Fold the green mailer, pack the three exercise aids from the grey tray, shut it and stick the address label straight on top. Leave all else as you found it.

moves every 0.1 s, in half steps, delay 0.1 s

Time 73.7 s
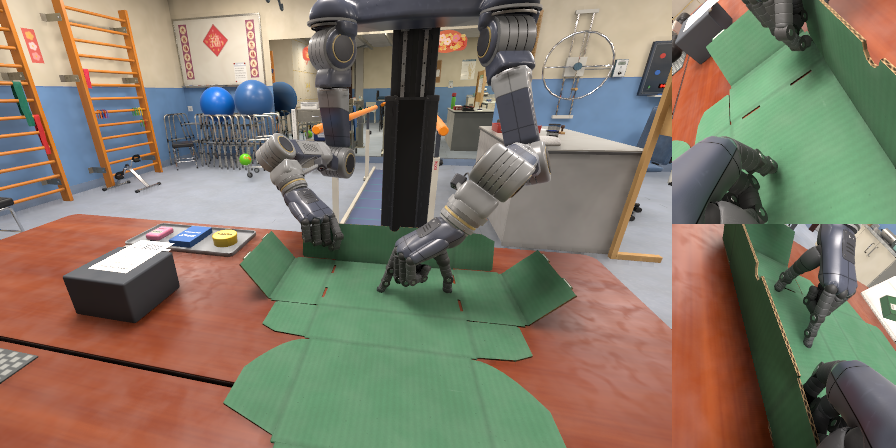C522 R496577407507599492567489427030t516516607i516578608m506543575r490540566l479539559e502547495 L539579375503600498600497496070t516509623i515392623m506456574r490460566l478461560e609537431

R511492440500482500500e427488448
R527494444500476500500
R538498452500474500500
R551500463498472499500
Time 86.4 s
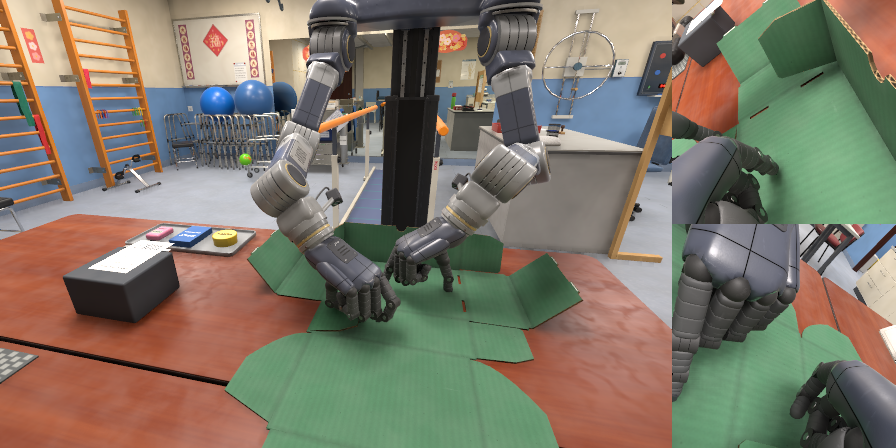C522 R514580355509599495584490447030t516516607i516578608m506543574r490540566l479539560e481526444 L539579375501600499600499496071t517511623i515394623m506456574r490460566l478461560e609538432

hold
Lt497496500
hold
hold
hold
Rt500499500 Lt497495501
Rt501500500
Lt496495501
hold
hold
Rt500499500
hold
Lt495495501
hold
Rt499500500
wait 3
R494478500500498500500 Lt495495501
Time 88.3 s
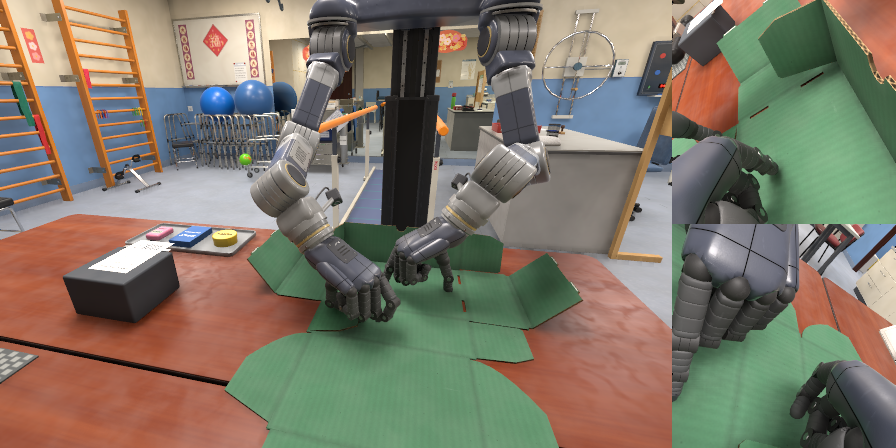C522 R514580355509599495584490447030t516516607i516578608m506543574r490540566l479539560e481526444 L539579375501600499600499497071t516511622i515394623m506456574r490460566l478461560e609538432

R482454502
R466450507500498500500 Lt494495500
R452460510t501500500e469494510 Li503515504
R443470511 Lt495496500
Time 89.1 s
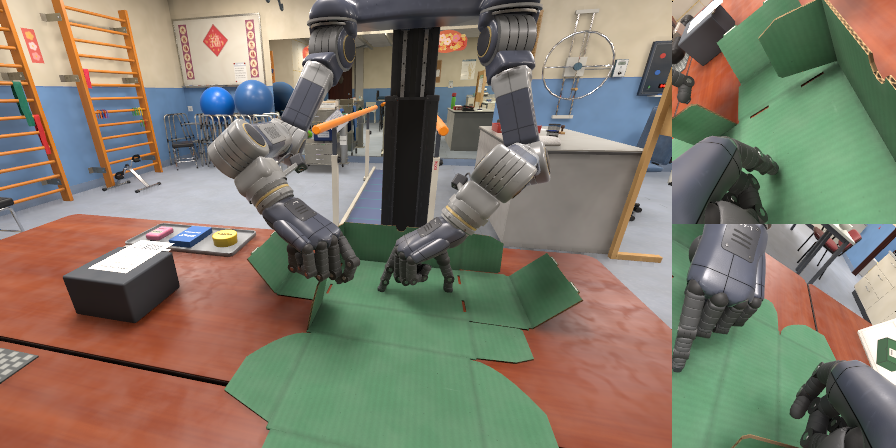C522 R499563359509599494585489449030t516516607i516578608m506543574r490540566l479539560e472525447 L539579375501600499600499497071t515511622i515394623m506456574r490460566l478461560e610538432

R459448562498484493500
R458464564498484493500
R465474551498486493500
R481486529 Li502515504
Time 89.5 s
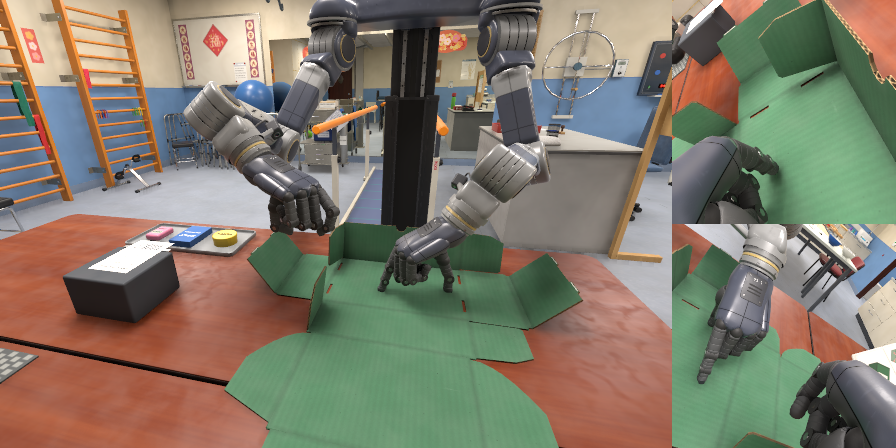C522 R491550370514599493589484457030t516516607i516578608m506543574r490540566l479539560e467527453 L539579375501600499600499497070t514510622i515394623m506456574r490460566l478461560e609538432

Lt497497501
R502502501502498501500
R501502498 Lt498497501
hold
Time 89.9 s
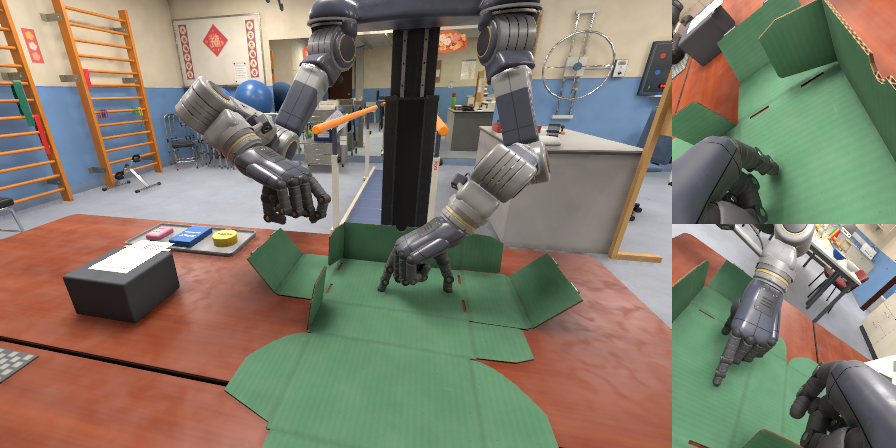C522 R489548374516598493590483461030t516516607i516578608m506543574r490540566l479539560e466527455 L539579375501600499600499497070t514511622i515394624m506456574r490460566l478461560e609538432

Lt498497500
hold
Lt498497500
hold
Rt500499502i500502503m500500501 Lt499497501
Rt501495509i500508511m500501513r500500504l500499501
Rt502486515i502518516m499512534r499503528l501498516
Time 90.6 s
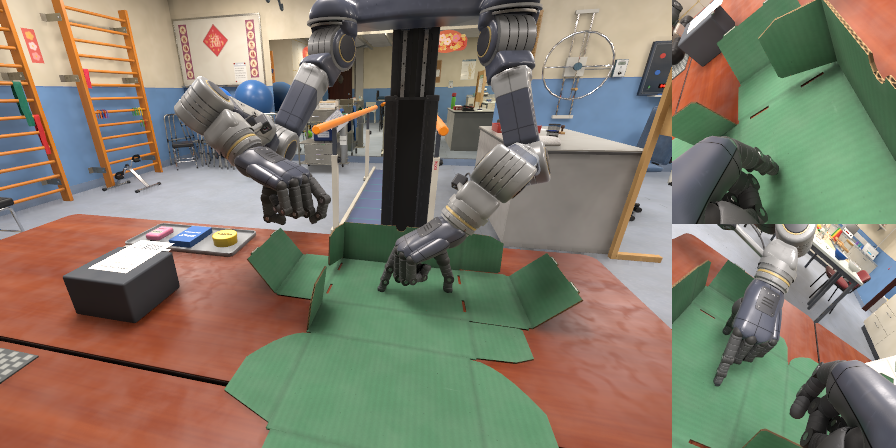C522 R489548374516599493590483461030t516516607i516578609m506543575r490540566l479539560e466527455 L539579375501600499600499496070t514511622i515394624m506456574r490460566l478461560e609538432

Rt499478514i503522512m498542546r497531551l499512540
Rt498479506i505516504m499554533r497563546l494546545
Rt499487500i503507500m499543514r499561523l492565522 Lt499497500
Rt499494499i502502500m500525502r500534503l495546502
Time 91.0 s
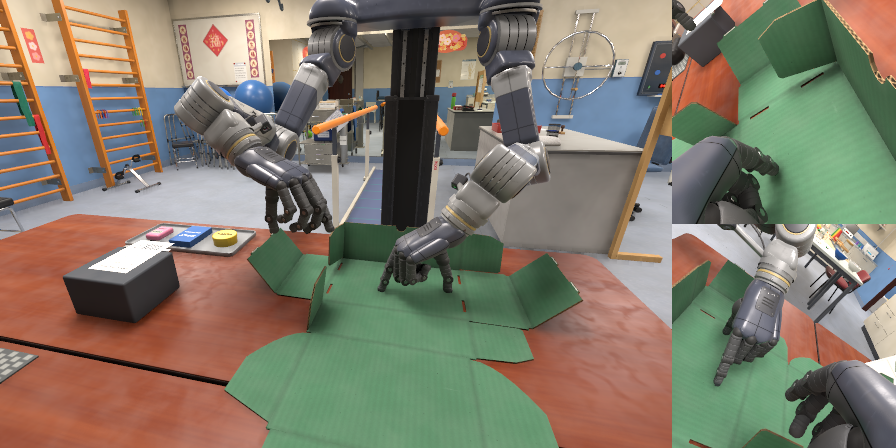C522 R489548374516599493590483461084t516493624i519604625m504581624r487571619l477554603e466527455 L539579375501600499600499496070t515511622i515394624m506456574r490460566l478461560e609538432

Rm500511500r500512498l499522493
Rl500507496 Lt500497501
hold
hold
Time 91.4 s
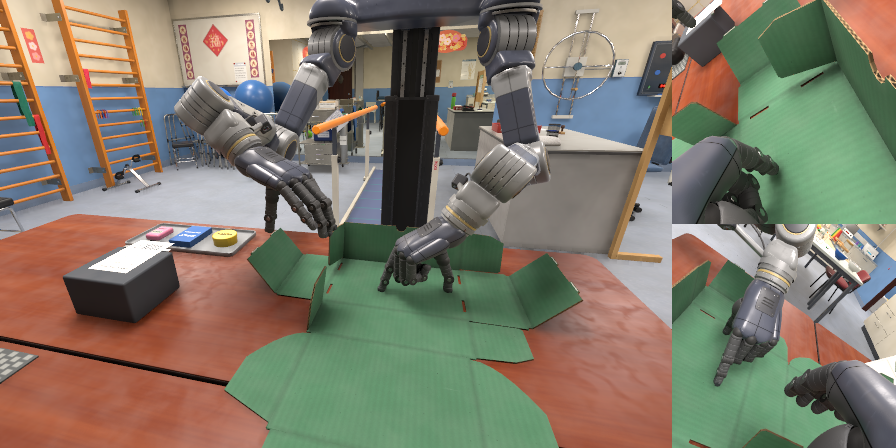C522 R489548374516599493590483461096t515488623i521606624m504606626r487606622l472602603e466527455 L539579375501600499600499496070t515511622i515394624m506456574r490460566l478461560e609538432

hold
R479500522496496492500t500511502i500490502m500495500r500494500l500494503
R455502548495490485500t500517502i500484502m500489500r500488500l500489505
R438502565495486479500t500515501i500486501m500489500r500488500l500489504
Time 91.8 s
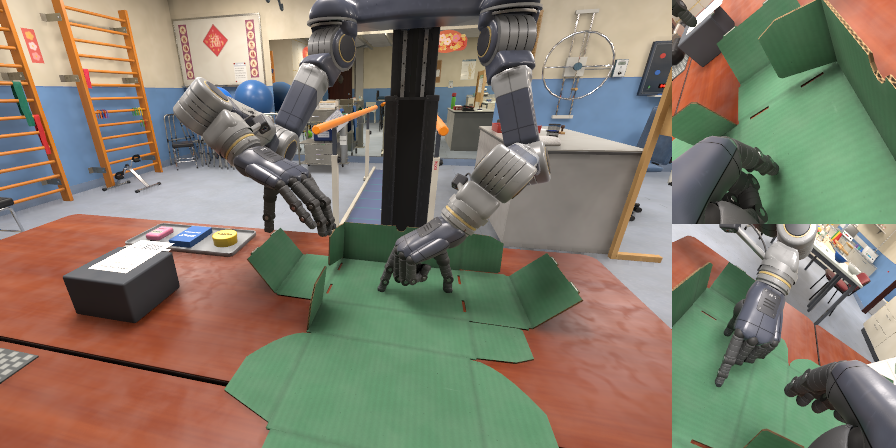C522 R487548376518598492591480462096t515490623i521603625m504605626r487605622l473599605e466528456 L539579375501600499600499496070t515510622i515394624m506456574r490460566l478461560e609538432

R429504574494484476500t500511500i500490500m500489500r500488500l500489502e477508541
R429514574494484476500t500510500i500491500m500488500r500488500l500487500 Lt501497500
R436528566495484479500t500513500i500490500m500488500r500488500l500488500e476498532
R462548540498490487500t500511500i500490500m500488500r500488500l500490500e480496525
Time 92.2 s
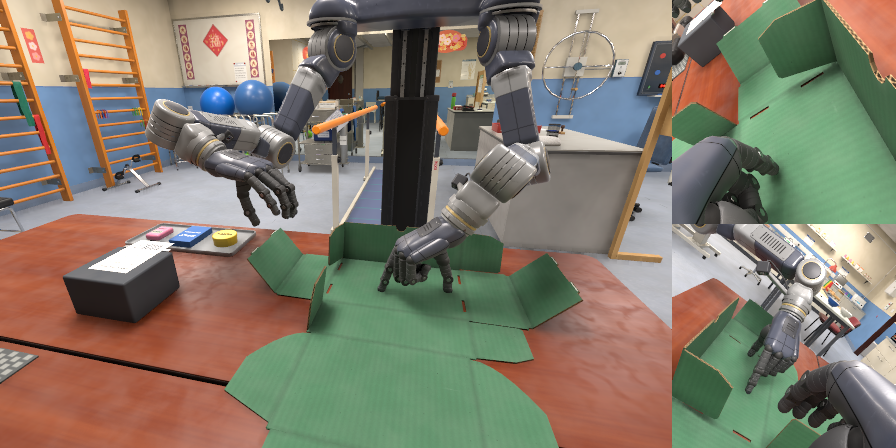C522 R473549392535593490589463474064t515509625i521585626m504589626r487588622l473582609e462530465 L539579375501600499600499496070t515510622i515394624m506456574r490460566l478461560e609538432

R486558514499496496500t500509500i500489500m500488500r500488500l500495500e493500513
R499540502t500508500i500494500m500488500r500490500l500497500
R503514499t500503500i500494500m500494500r500495500
Rt500500499i500497499m500499499r500497500 Li501515504
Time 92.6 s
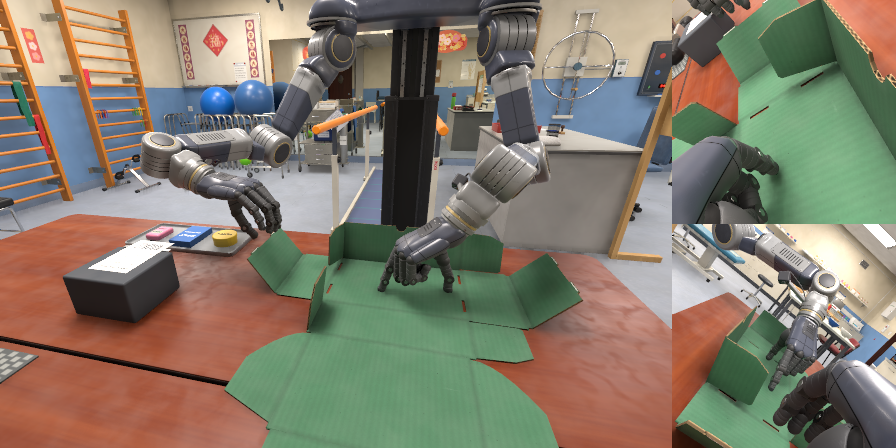C522 R468559397542590490588457479037t515521625i521573626m504573626r487573622l473573609e460530469 L539579375501600499600499496070t515510622i516394624m506456574r490460566l478461560e609538432

Rt500506499i500494499m500498499
R500500500t500502500i500499500m500498500
Lt501498501
hold
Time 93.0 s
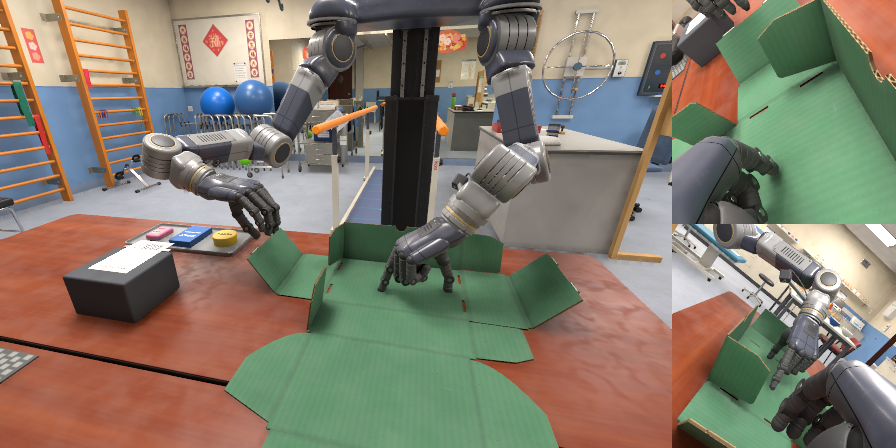C522 R468559397541590490588457479028t515526624i521568625m504570625r487570622l473572609e460530469 L539579375501600499600499496070t515510622i515394623m506456574r490460566l478461560e609537432

R500498500
hold
hold
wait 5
Lt502497500
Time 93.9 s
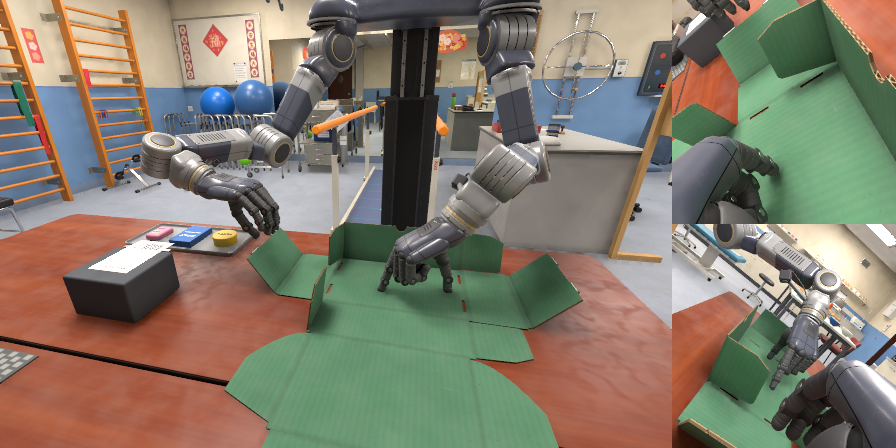C522 R468559397541591490588458479029t515525624i521569626m504569625r487570622l473572609e460530469 L539579375501600499600499496070t515511622i515395624m506456574r490460566l478461560e609537432

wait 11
Lt502498501
hold
hold
hold
hold
hold
hold
R510518497t500503500i500496500m500497500r500497500l500497500
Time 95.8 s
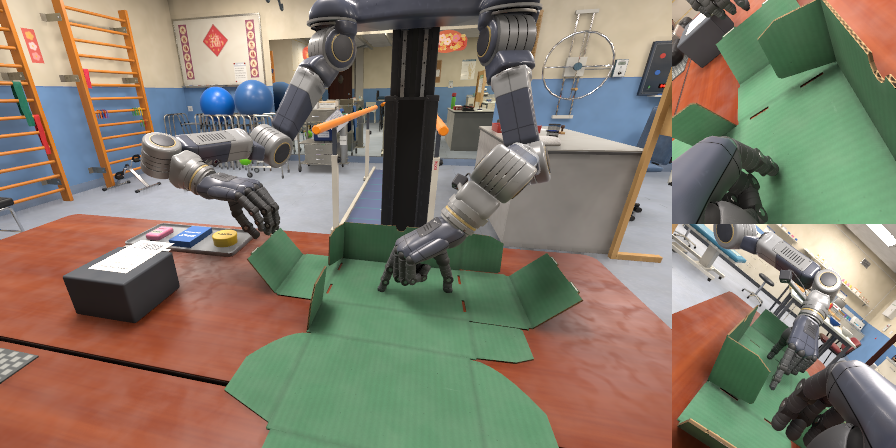C522 R468559397541591490588458479029t515525624i521569626m504569625r487570622l473572609e460530469 L539579375501600499600499496070t515511622i515395624m506456574r490460566l478461560e609537432

R518538496t500505500i500494500m500495500r500495500l500495500
R520544497t500505500i500494500m500495500r500495500l500495500
R518540498t500505500i500494500m500495500r500495500l500495500
R511524498t500504500i500494500m500495500r500495500l500495500
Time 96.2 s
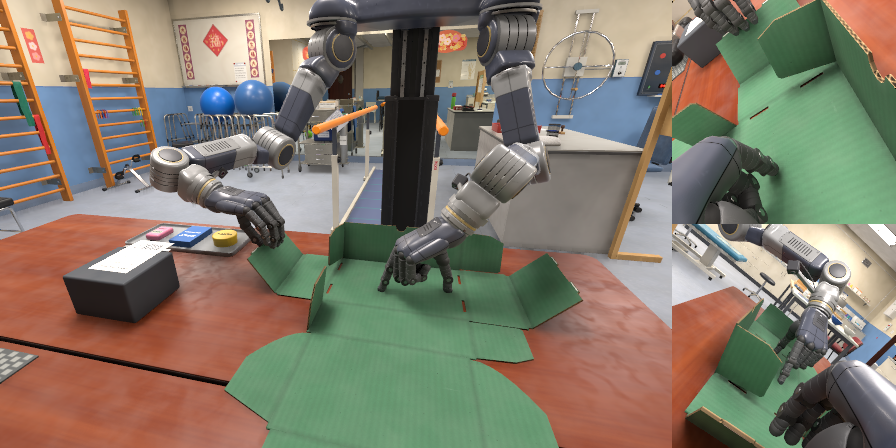C522 R471567397541590490588457479019t515529625i521563626m504564625r487565622l472567609e462532469 L539579375501600499600499496070t515511623i515395624m506456574r490460566l478461560e609537432

Rt500505500i500493500m500495500r500495500l500495500
Rt500505500i500493500m500495500r500495500l500495500
Rt500505500i500493500m500495500r500495500l500495500
Rt500505500i500495499m500495500r500495500l500495500
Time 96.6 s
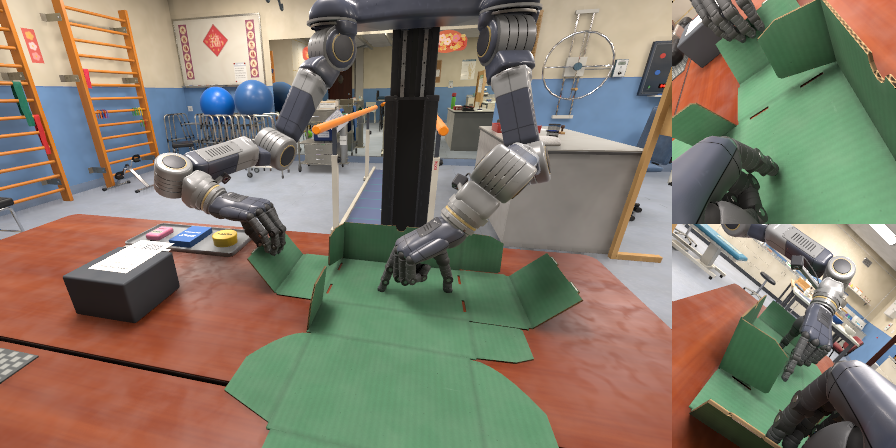C522 R472569397541591490588458479006t515535625i521555626m504558626r487558622l472560609e463532469 L539579375501600499600499496070t515511623i515395624m506456574r490460566l478461560e609537432

Rt500505500m500495500r500495500l500494500
Rt500506498i500494498m500499499r500492500l500492500
Rt502519492i499487495m500497497r500493500l501493500
Rt504530485i498481492m500494496
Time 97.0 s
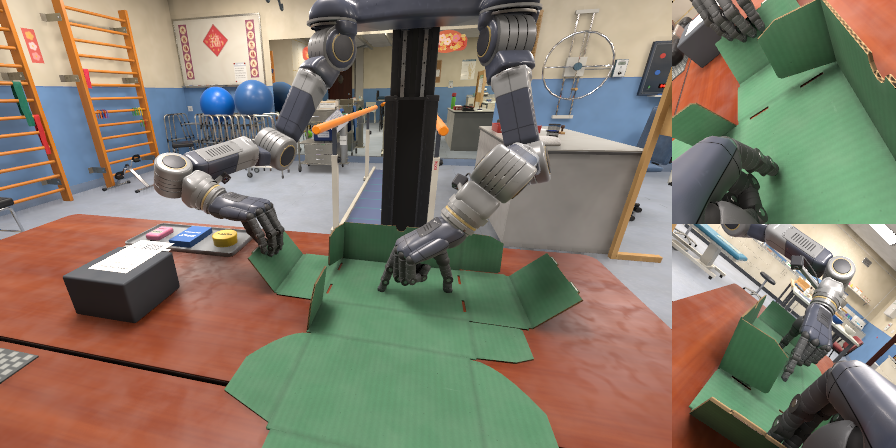C522 R472569397541591490588458479000t515537625i521552626m504553625r487551622l472552610e463532469 L539579375501600499600499496070t515511623i515395624m506456574r490460566l478461560e609537432

Rt504534482i498480490m500493496r502493497
Ri497479490r502492496
Rm501494498 Li502514503
Rr501493497
hold
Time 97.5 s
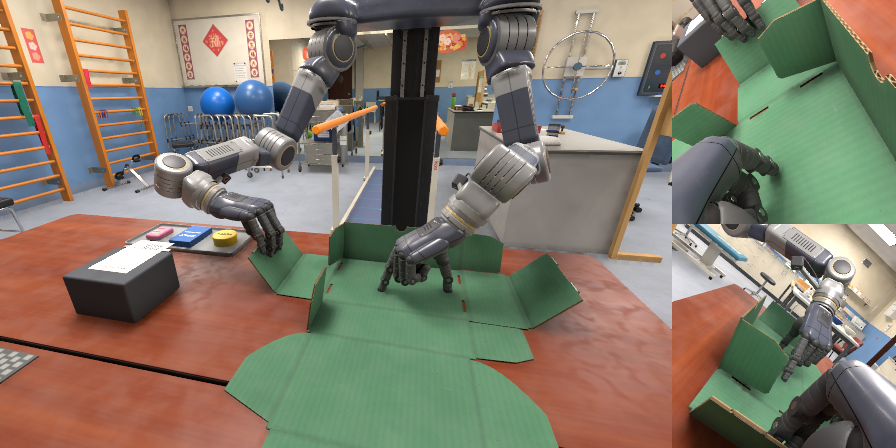C522 R472569397541590490588457479000t515539624i522551626m504551624r487550623l473549609e463532469 L539579375501600499600499496070t515511623i515394624m506456574r490460566l478461560e609537432

hold
hold
R511476498
R525452494r502492496
R535444491i497480490l500498499 Lt502498500
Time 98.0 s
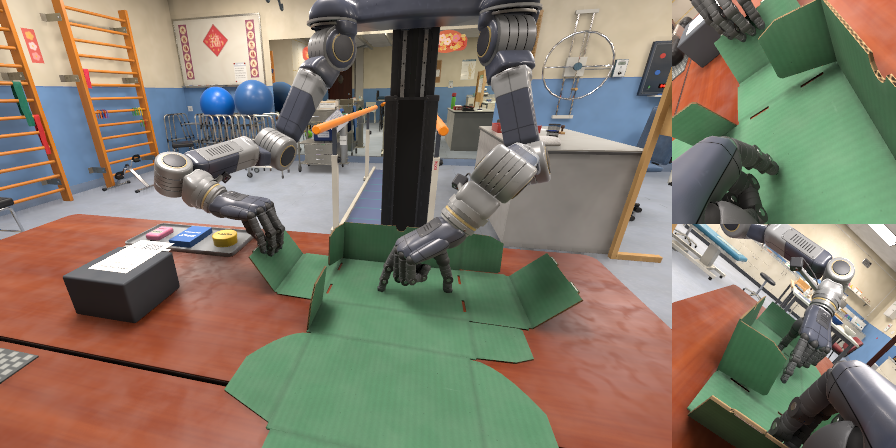C522 R473566396541590490588457479000t516539624i522550626m505551624r487550623l473549610e463532469 L539579375501600499600499496070t515511623i516394623m506456574r490460566l478461560e609537432

R541446491
R548450490501502503500
R553456487504502506500i498482491m500496497l503495498
R553466487505502517500e501498492 Lt503498501
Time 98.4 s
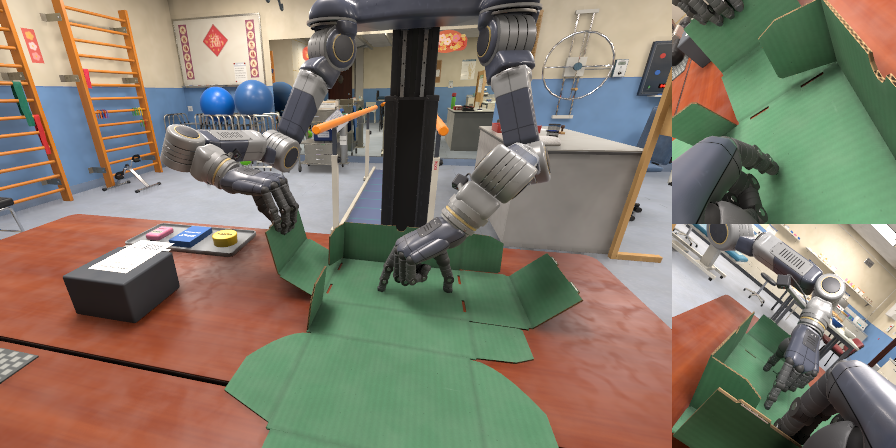C522 R480556395540591490589459480000t515538624i521550625m505551624r487550623l471552610e465534469 L539579375501600499600499496071t515511622i516394623m506456574r490460566l478461560e609537432

R551476488507502528500
R551484488508502531500
R553488487508502532500 Li501514504
R558490487508502532500 Lt503497500
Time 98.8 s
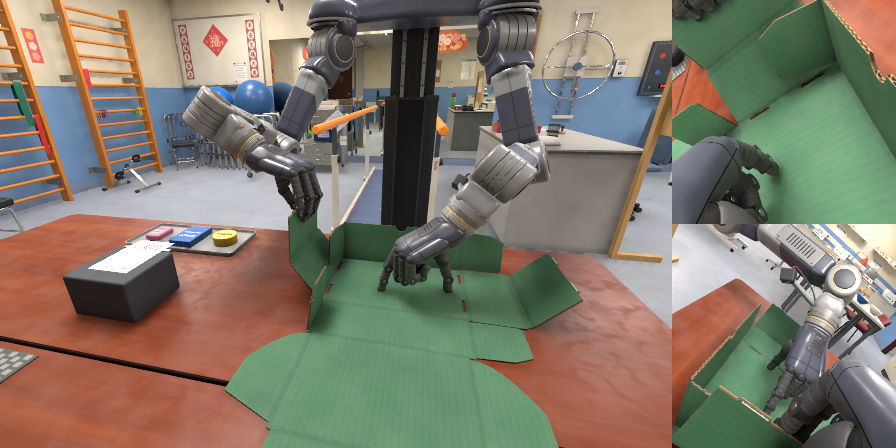C522 R491548392521598495595478478000t515538624i522550625m505551624r487550623l472553610e465532466 L539579375500600499600500496071t515511622i516395623m506456574r490460566l478461560e609537432

R560494486508502532500
R560498486506504530500
R553502487505504523500m500496498l504493497
R532504492502502511500
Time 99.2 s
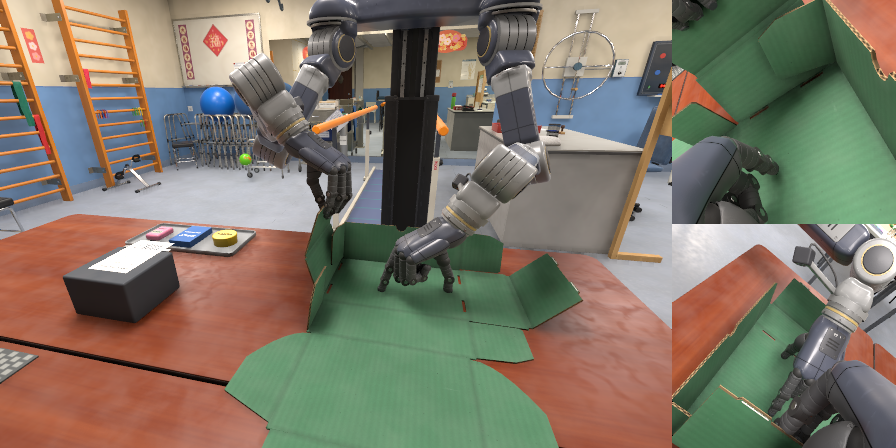C522 R502546389495600501597505477000t515538624i522550625m505551624r487550623l472553610e466528457 L539579375501600499600499496070t515511622i515394623m506456574r490460566l478461560e609537432

hold
hold
hold
hold
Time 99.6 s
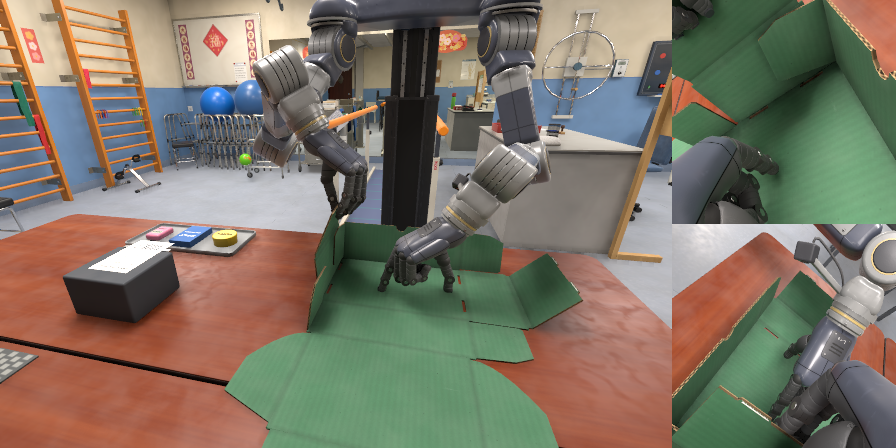C522 R506546388489599503597511478000t515538624i522550625m505551624r487550623l473553610e467527454 L539579375501600499600499496070t516510622i515394623m506456574r490460566l478461560e609537432

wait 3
Rt505533484r502491495l504494497
hold
hold
Ri497482492l502495498
hold
hold
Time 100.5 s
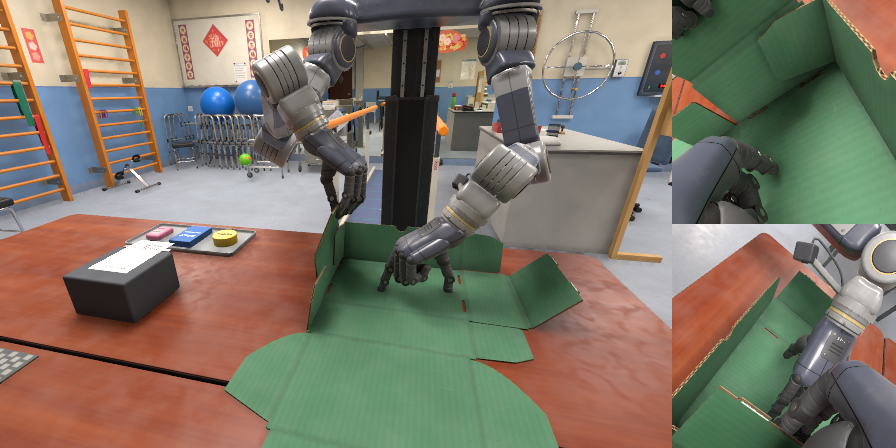C522 R506545388490599503597511478000t515538624i522550626m505551624r487550622l473553610e467527454 L539579375501600499600499496070t516510622i515394623m506456574r490460566l478461560e609537432

hold
Li500515504
hold
R500510500t503523491i497488495m500498499r501494497l502497499 Lt501485504i500518504
Rt501505499i499497499m500499500r500499499l500499500 Lt501483499i500518501
Rt500499500i501501500m500501500r500501500l500501500 Lt500480494i500516502
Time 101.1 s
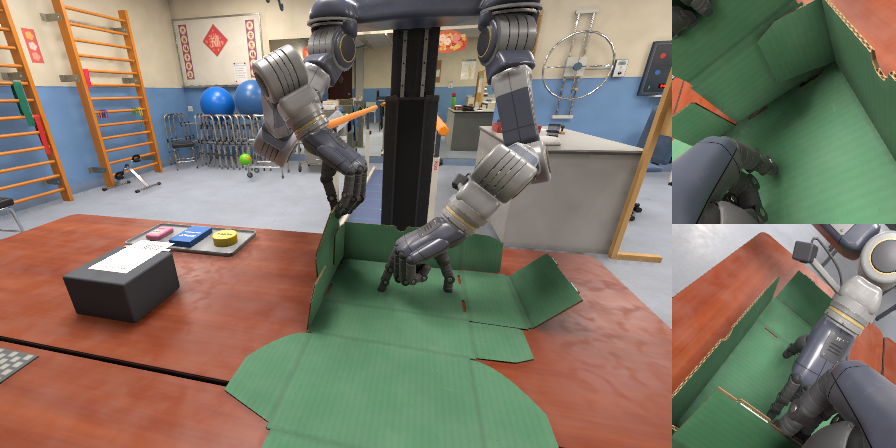C522 R506545388490599503597511477000t515537624i521550626m505551624r487550622l473553610e467527454 L539579375501600499600499495070t515510622i515394623m506456574r490460566l478461560e609537432

Rt500498500i501502501m500503500r500502500l500502500 Lt500481493i501520497
Rt501499499i501503501m500504500r500504500l500503500 Lt500483487i501524493
Rt501498499i500507500m500506500r500507500l501505500 Lt500493491i502527487
Rt500490499i501517498m500514501r500516500l500515500 Lt500496495i502525495
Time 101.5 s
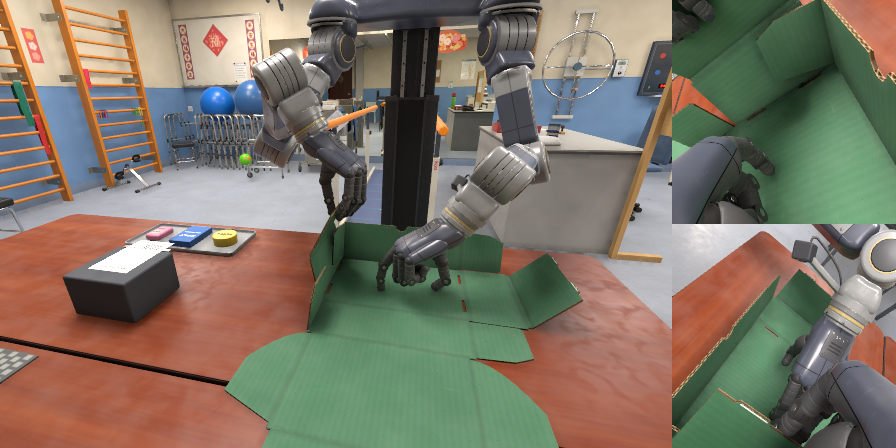C522 R506547388490599503597510477006t515532625i522552626m504554624r487553622l473555610e467527455 L538580376500600499600500495047t515489614i513397617m506456574r490460566l478461560e609538432

R502498501t500479499i499523499m500520501r500523500l500519500 Lt500498497i502513499
Rt500475500i499523500m500521501r501525499l499521500 Lt501498498i502508497
Rt500476500i499526500m500521501r501519500l499522499 Lt500499498i502509496
Rt499482501i500521500m500521501r501520499l500519497 Lt500500499i501508496
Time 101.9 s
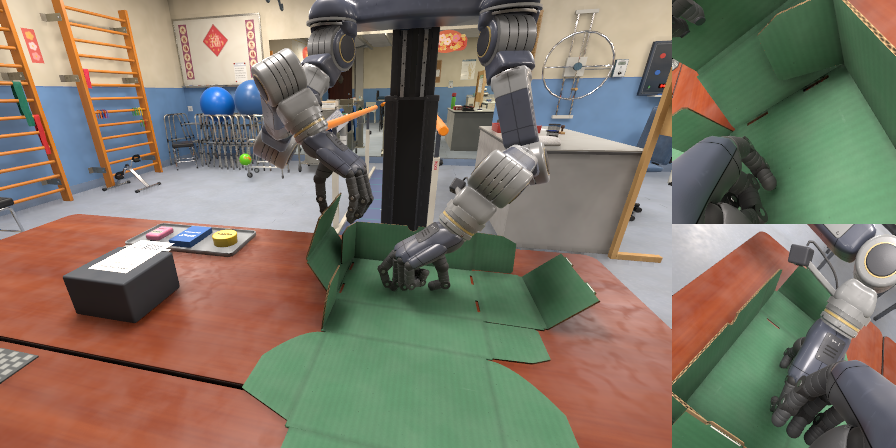C522 R506546388490599502597510477047t516513624i522575626m504574625r487577622l472576610e467527455 L539582376503600499600497496032t515484608i515418609m506456574r490460566l478461560e609538432

Rt500490500m500515500l501511497
Rt500496500l501507497 Li500502500
Ri499501500 Li500498502
R495498502499500497500 Lt501501500i499496502
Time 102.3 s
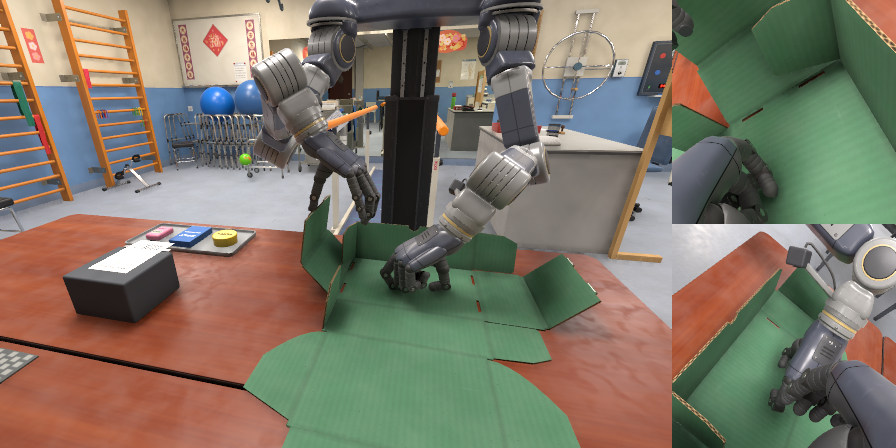C522 R506546388490599503597510477085t515495625i522596626m504595626r488596621l473595607e467527455 L540583376505600500600495496027t515483607i517426605m506456574r490460566l478461560e609538432

R476492506498500489500 Li499496502
R457484512495500479500t500502500 L503494503i499495503
R448478513493500472500t500503500 L501466503i499495503
R454476509495504473500 L500434500i499496502
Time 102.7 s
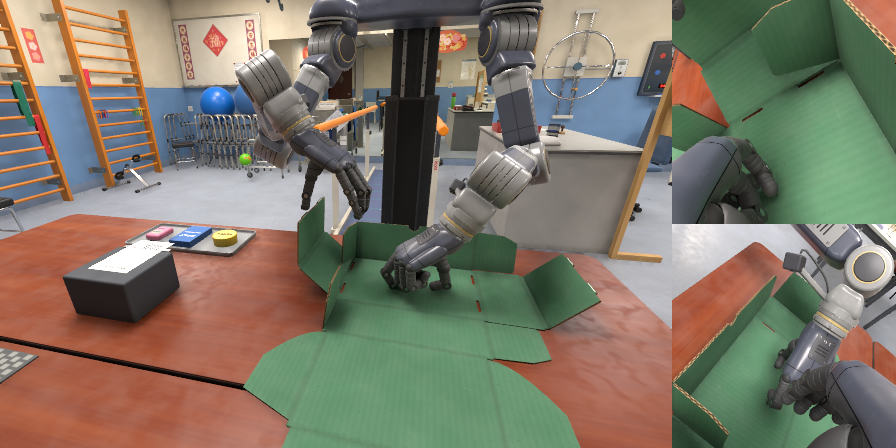C522 R502545389499600500597501477086t515495625i521596626m504596626r488597621l473597606e466529458 L540582376505600500600495496029t516484607i516424607m506456574r490460566l478461560e609538432

R486484493498514482500 L502410501i500500499
R517494476498524493500 L510404508500498500500
R540506465501530503500 L532416522501488504500i500502499
R552512461504532508500 L556438539499478508500i500501500
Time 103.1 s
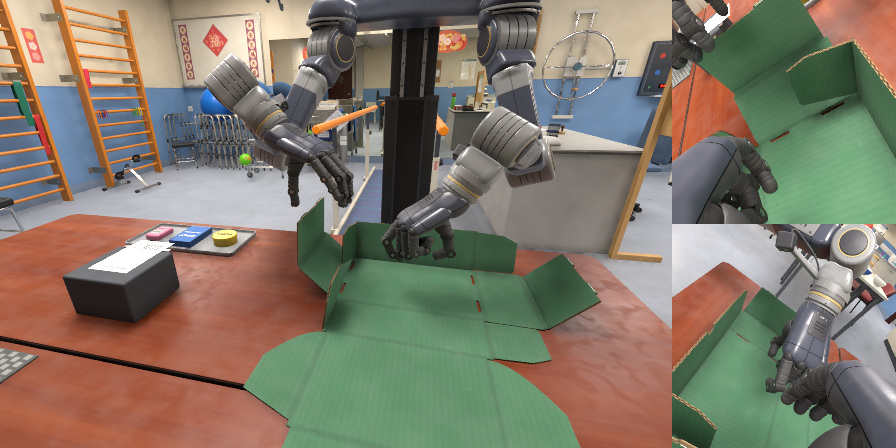C522 R498541387513599496593486467084t515498625i521596626m504596626r488597621l473597606e466531461 L541564376505600499600495496030t516484607i516421607m506456574r490460566l478461560e610536429

R555514460505534510500e515498482 L577464553499472510500
R554516462504534512500 L587484561499468510500
R552526461504534512500 L588492563499466510500
R547542464503530510500 L586498563500466511500
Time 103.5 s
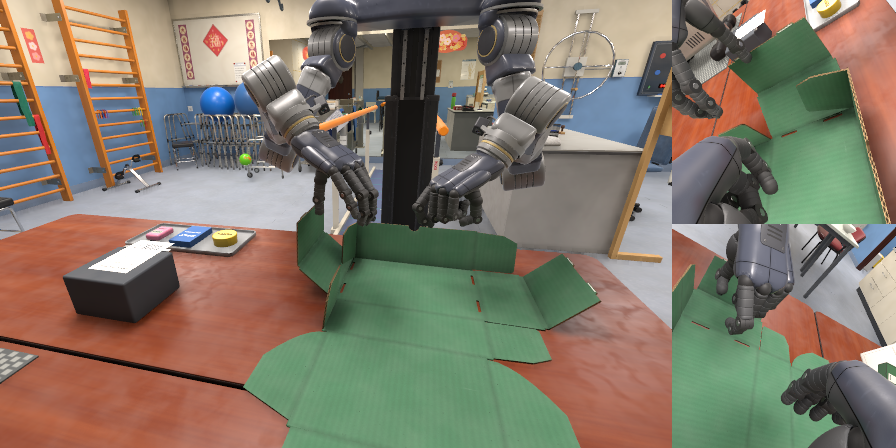C522 R509545378505600498583495444084t515498625i521596626m504596626r488597621l473597606e470531458 L556555387498600498599502517030t516484607i516422607m506456574r490460566l478461560e614543447

R530570477502520505500 L582512555501468509500
R514592490501510503500 L568536541500474506500
R504598499 L536570513499486504500
R501592503 L508590488
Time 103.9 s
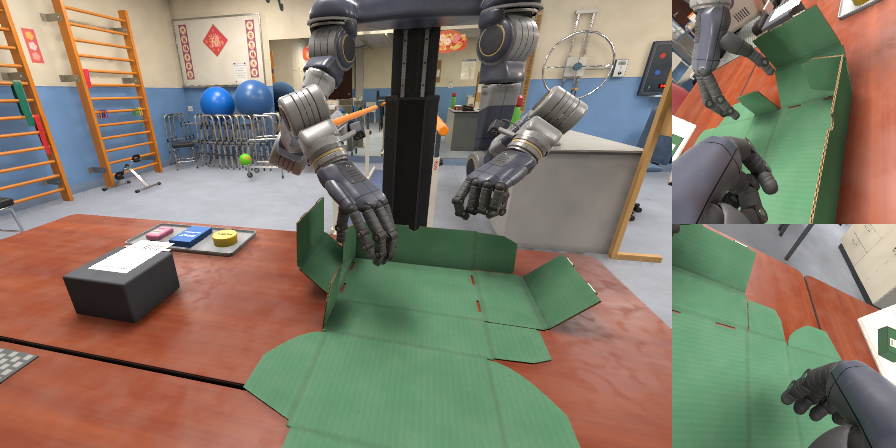C522 R516559372500600501572500431084t515498625i521596626m504596626r488597621l473597606e475533458 L573558398491599496591510540030t516484607i516422607m506456574r490460566l478461560e604547473

R500572500 L499586480
R500554500 L499566485
R499542502 L499534496
R501532504 L499508502
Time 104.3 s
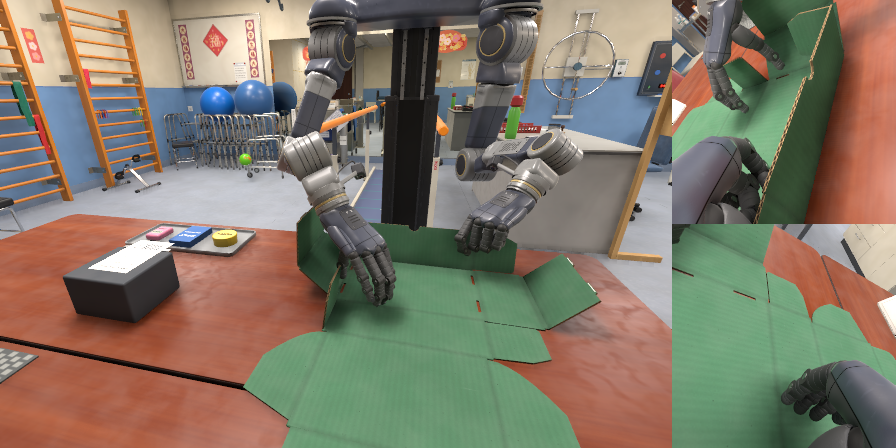C522 R516576372500600501572500431084t515498625i521596626m504596626r488597621l473597606e479537462 L574576394490599496591511541030t516484607i516422607m506456574r490460566l478461560e601546477

R499520504
Rm499502501
Rt499499500
Rm499503501
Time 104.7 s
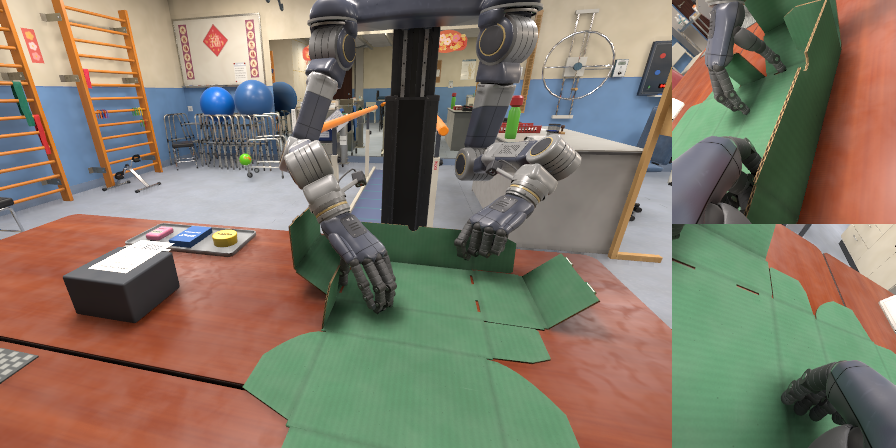C522 R516578372500600499572499431082t516498625i521596626m504594625r488597621l473597606e479537462 L574577394490599496590511541030t516484607i516422607m506456574r490460566l478461560e601546478

Rm499504501
Rt499499499
Rm499505501 L498498499
hold
Rm499506501
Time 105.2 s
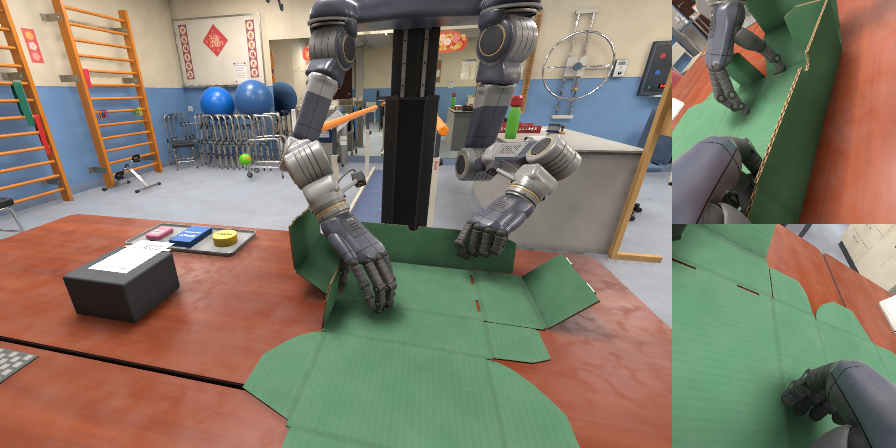C522 R516578372501600499572499431083t516498624i521596626m504594625r488597621l473597606e479537463 L574576394490599496590511541030t516484607i516422607m506456574r490460566l478461560e601546478

hold
Rt498499500
Rm499507501 L501500498
L515498488500502500500
Rt498498500 L533498474500504500500
Rm499507501 L522496457500508500500
Rm499508501 L492494444500514500500
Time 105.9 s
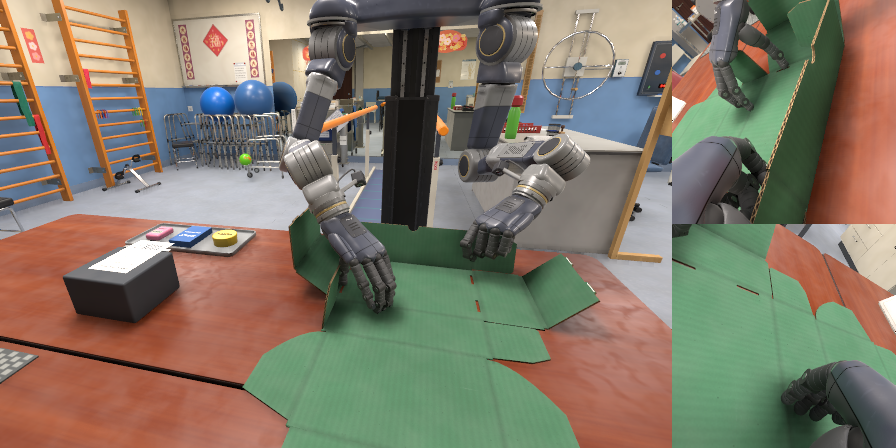C522 R516578372501600499572499431083t515498624i521596626m504595625r488597621l473597606e479537463 L577576391490599496591511540030t516484607i516422607m506456574r490460566l478461560e603547474

L466496447500522500500t499500500
Rt498497500 L449498458500526500500
Rm499509502 L441502475500528500500e531488437
Rm499509501 L436504490500530500500
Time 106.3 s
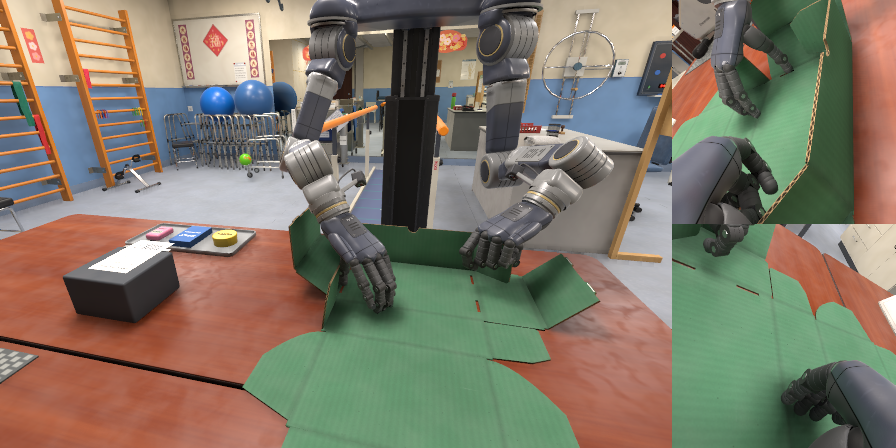C522 R516578372501600499572499431083t515498625i521596626m504595625r488597621l473597606e479537463 L572575381490599498596510525030t516484607i516422607m506456574r490460566l478461560e612546458

Rt498496499 L435506504500530500500
Rt499502500i500498500m499500500 L436506519499530497500
Rt500510501i500495501m500497500 L443508535499530496500
Rt500517501i500492501m500495500 L451510548500528494500
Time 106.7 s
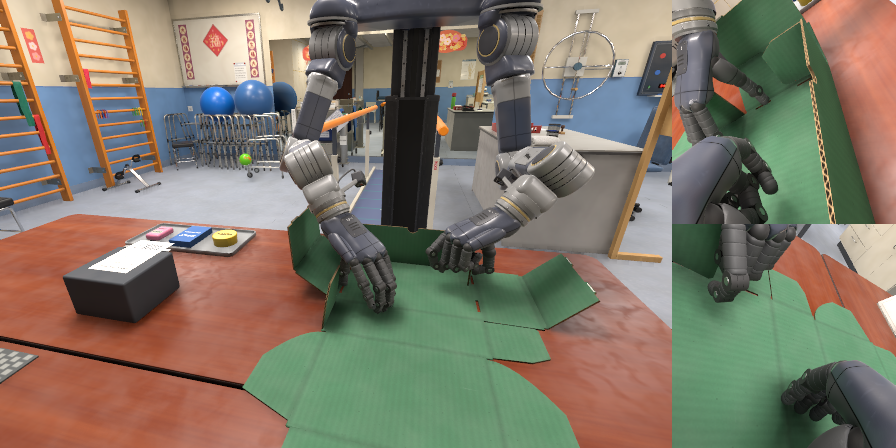C522 R516578372501600498572498431084t515498625i521596626m504597625r488597621l473597606e479537463 L558576381491600500600509502032t515486608i516422607m506455575r490460566l478461560e614543448

Rt500515501 L461510556500526494500t503496499m500502499
Rt501510500i500497500m500497500 L471510558499524496500t504496498
R500518506t503505500i500499500r500493500l500495502 L481510542501514498500t505496498m499503499
Rt504503501i499501500 L490510522502504501500t505496498
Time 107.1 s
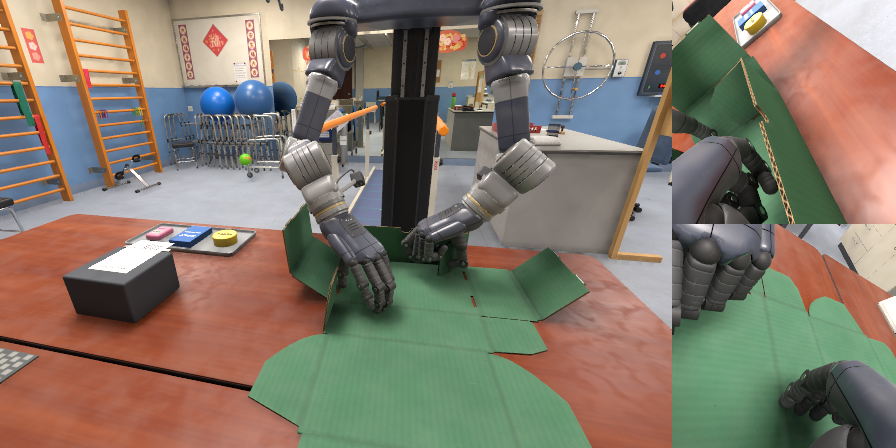C522 R516578372501600498573498431077t511501625i522592626m504594625r488597621l473597606e479537463 L550577392497600500598503481032t512486608i516422607m507454574r490460566l478461560e613544447

Rt505501501m500499501l500496502 Lt506496498m499504500
Rt506500501i498502500m500500501 Lt507496497
Rt505499500i498503499 Lt508495497
Lm500504500
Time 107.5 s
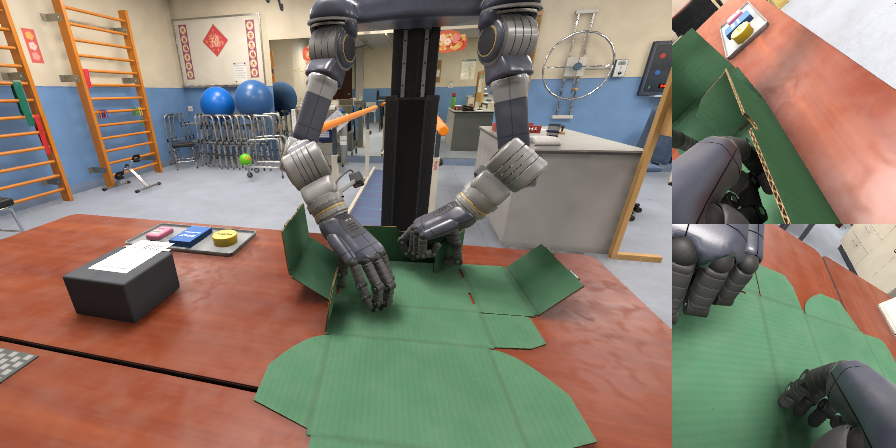C522 R516578372502600498573497432078t510500625i522592626m505593625r488590621l472592608e479537463 L550578394497600500597503477032t512485608i516422607m506455574r490460566l478461560e613544447

Lt508495497m500504500
Rt505500501i500502500
R498520506t505500501m498502501 L495506509503488503500t508495496m500505501
R498524506 L491502507502478505500
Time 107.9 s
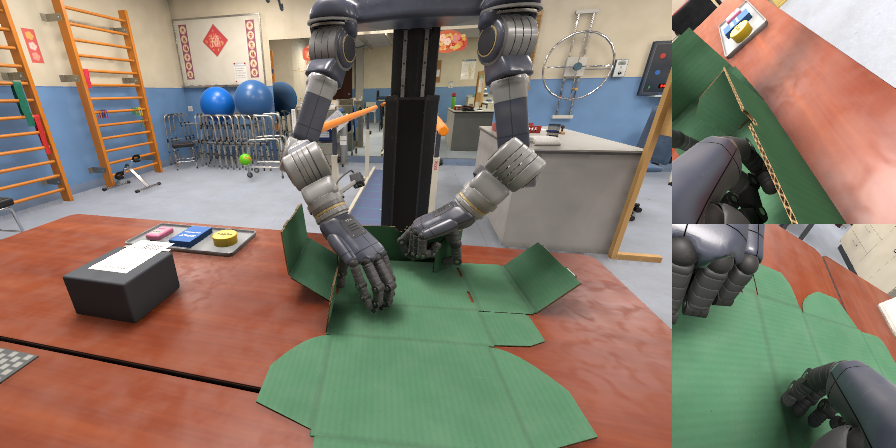C522 R516578372501600498573498432081t510498624i521595625m506592624r488590621l473592608e479538463 L549578394498600500597502477031t514484608i516422607m506455574r490460566l478461560e613544448

R498526506t506500500 L487498506504472506500t508495496
L485496507504474506500
L483498519t506495495m499504501
L482504532502498501500
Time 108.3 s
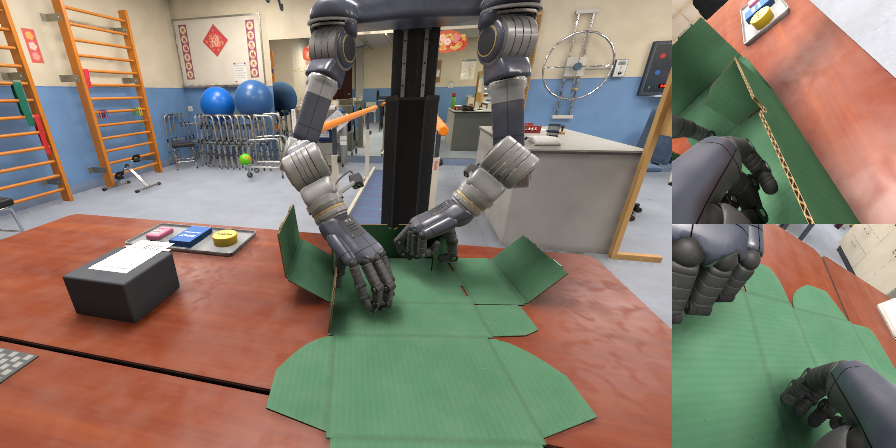C522 R515578371501600497573497432085t506494623i522595625m505593624r488590621l473592608e479538463 L548577394497600499600503492030t516485608i516422607m506457574r490460566l478461560e612545453

L485506529502504501500
hold
Lt505496495
Lm500503502
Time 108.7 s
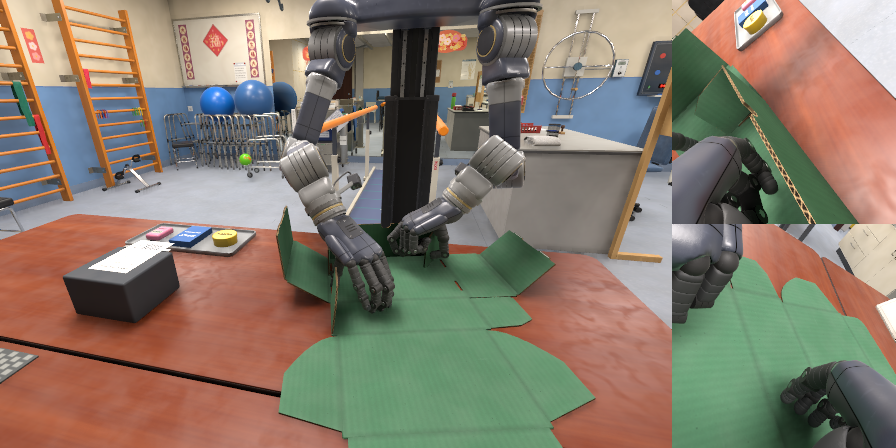C522 R515579371502600497573496432089t505492622i522597625m505595624r488590621l473592608e479538463 L545578399498600498599502490029t517483608i516422607m506457574r490460566l478461560e611546456

Lt505496494
Lm500502502
L497500501505490504500t505497494
L497500497504480506500m500503503
L494500492504472508500t504498495
